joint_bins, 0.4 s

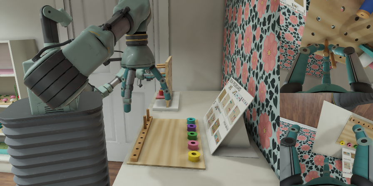R joints 144 77 -106 118 -128 156 104, 304 -409 351, 0 0 -100, 57 82 0, 142, tips 0 -82 147, 71 41 147, -71 41 147. L joints 24 41 20 83 112 -62 -69, 621 482 249, 91 -41 0, 23 51 -83, 11, tips 0 13 145, 12 -7 145, -11 -6 145. Torso joints 397. Base. Camera 184 -995 530, 20 94 -26, 98 -22 -5

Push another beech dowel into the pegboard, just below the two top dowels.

128 128 128 128 128 128 128 255 128 128 128 128 128 128 128 128 128 128 128 128 128 128 128 128 0 128 128 128 128 128 128 128 128 128 128 128 128 128
